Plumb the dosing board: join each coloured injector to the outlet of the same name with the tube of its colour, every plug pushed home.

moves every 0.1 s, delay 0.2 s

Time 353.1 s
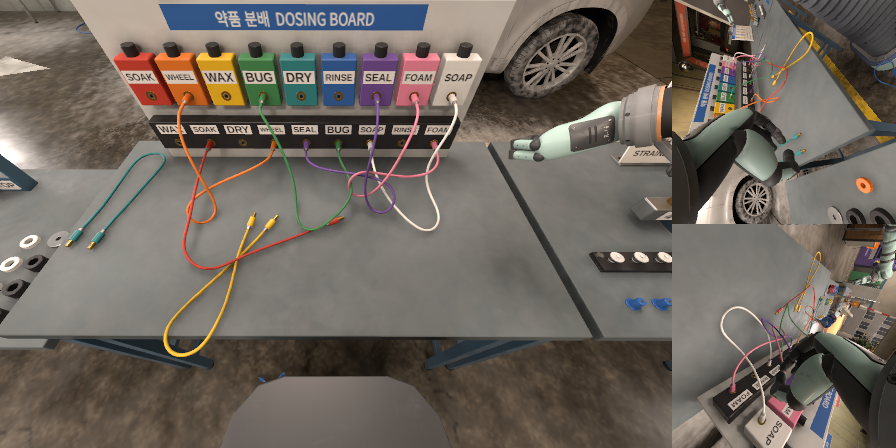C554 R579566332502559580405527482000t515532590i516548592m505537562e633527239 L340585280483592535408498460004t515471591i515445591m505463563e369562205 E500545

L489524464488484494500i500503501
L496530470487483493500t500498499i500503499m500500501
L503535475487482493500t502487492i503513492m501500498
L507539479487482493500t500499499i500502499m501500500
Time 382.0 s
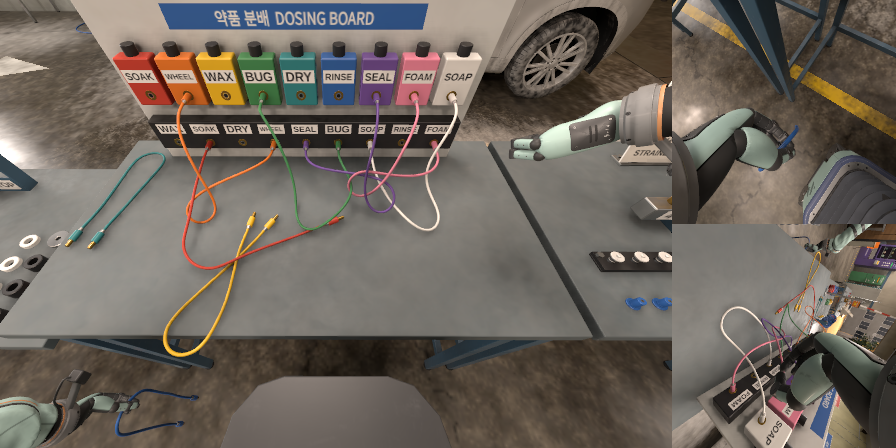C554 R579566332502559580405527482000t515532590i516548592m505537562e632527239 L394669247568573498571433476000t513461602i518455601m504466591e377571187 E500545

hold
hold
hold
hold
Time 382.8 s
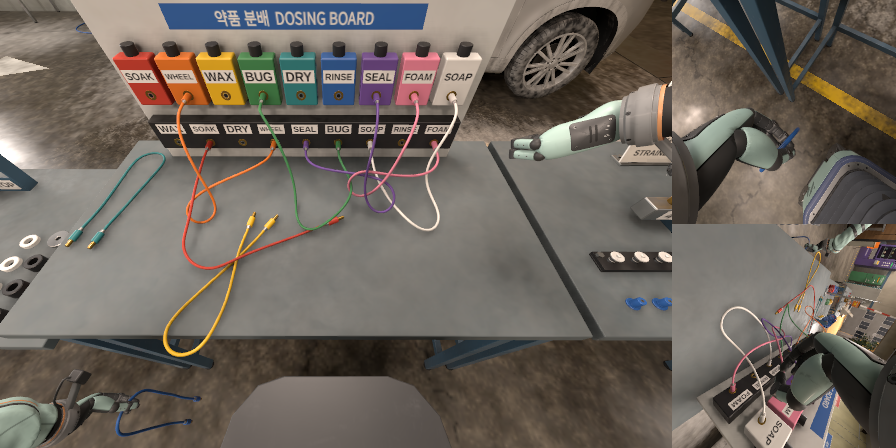C554 R579566332502559580405527482000t515532590i516548592m505537562e632527239 L394669247568573498571433476000t513461602i518455601m504466591e377571187 E500545

hold
hold
hold
hold
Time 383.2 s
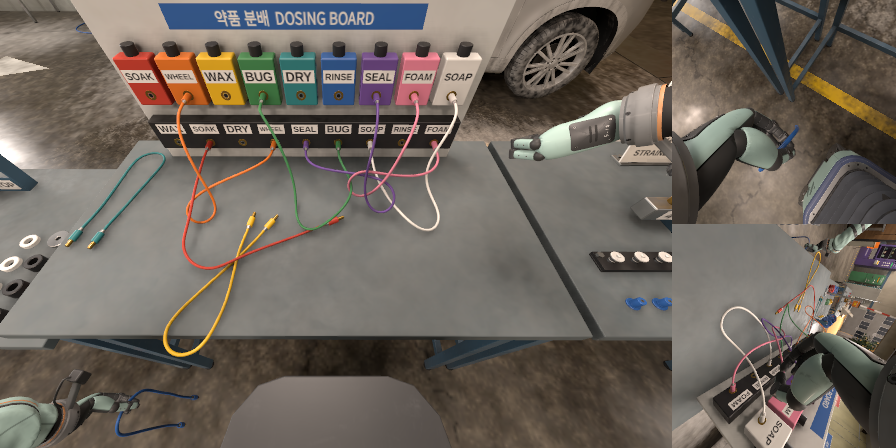C554 R579566332502559580405527482000t515532590i516548592m505537562e632527239 L394669247568573498571433476000t513461602i518455601m504466591e377571187 E500545

hold
hold
hold
hold
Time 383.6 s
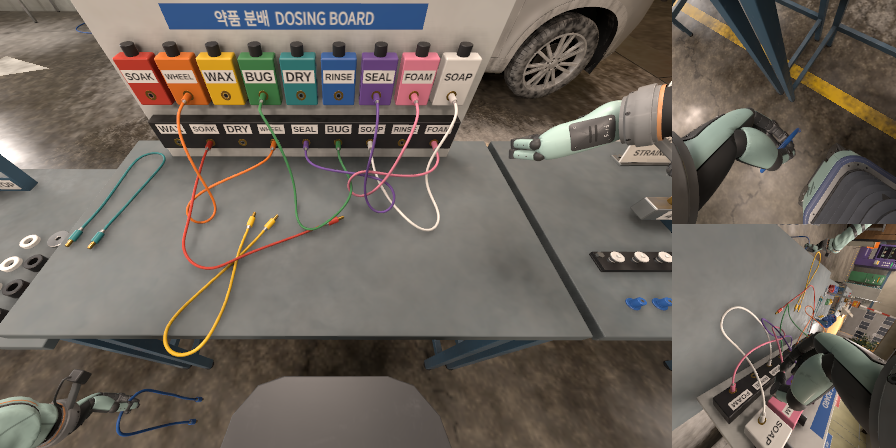C554 R579566332502559580405527482000t515532590i516548592m505537562e632527239 L394669247568573498571433476000t513461602i518455601m504466591e377571187 E500545

L498497498501501501500
L486490495502503504500
L472481490503506507500
L458471484504510511500
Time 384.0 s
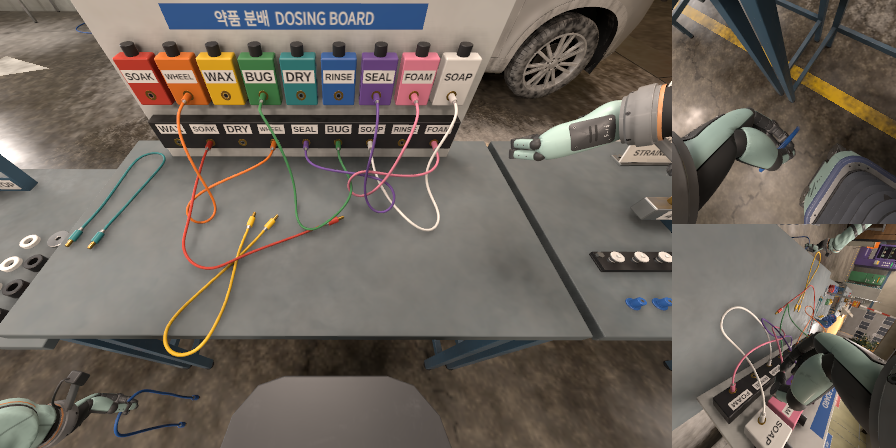C554 R579566332502559580405527482000t515532590i516548592m505537562e632527239 L394668247568573498571434475000t513461602i518455601m504466591e377570187 E500545

L448465481504513514500e501458489
L444462480505514515500e513473474
L442462479505513515500e525497461
L441462477505513515500e532517459
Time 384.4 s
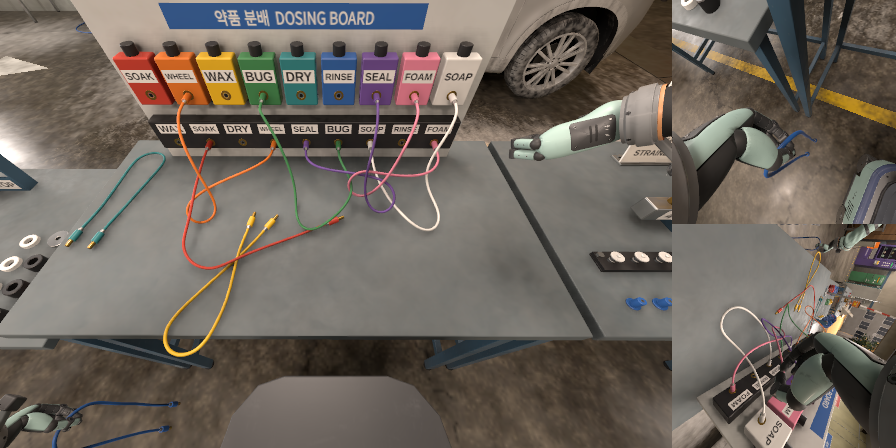C554 R579566332502559580405527482000t515532590i516548592m505537562e632527239 L373655240553585493576450459000t514461602i518455601m504467591e377555183 E500545

L441462477505514515500e533529465
L442462477505514515500e530541477
L443462478505513515500e524546490
L446462478505513515500e512540502
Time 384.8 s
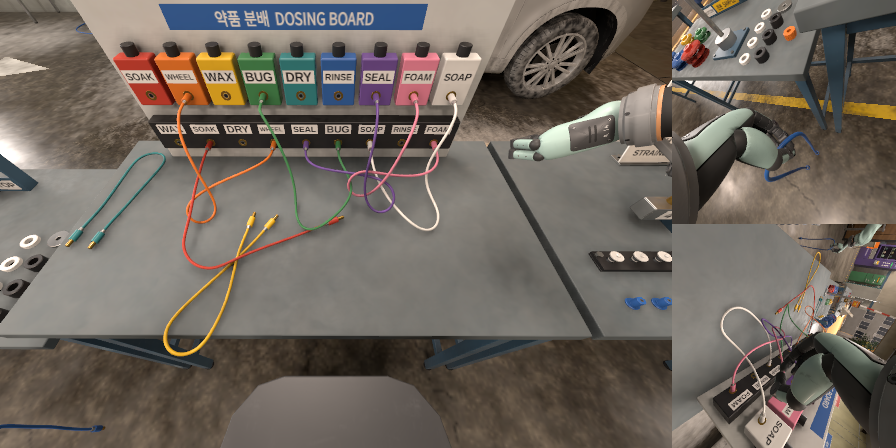C554 R579566333502559580405527482000t515532590i516548592m505537562e632527239 L346639232531595492574471440000t514461602i518455601m504467590e388559168 E500545

L450460480505514514500e500519507
L461455487504514511500e490498508
L472448495503513508500e487486507
L486453501501511505500e489490507
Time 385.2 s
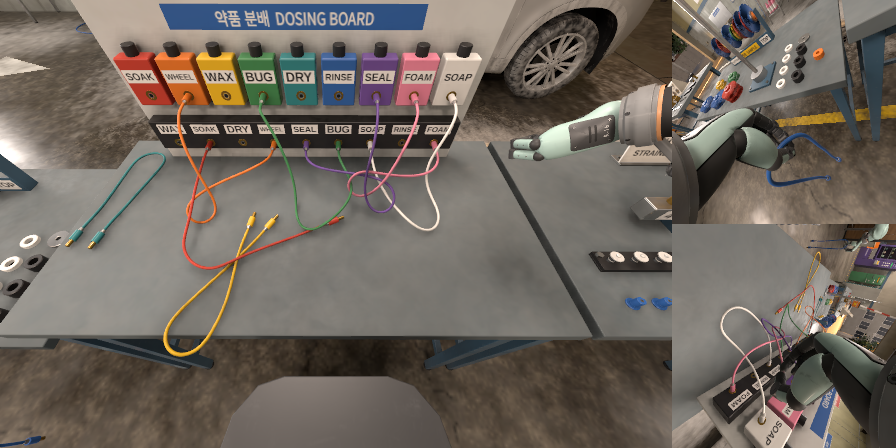C554 R579566332502559580405527482000t515532590i516548592m505537562e632527239 L325624224512599495566489426000t514461602i518455601m504467590e394573167 E500545

L497474501
hold
hold
hold
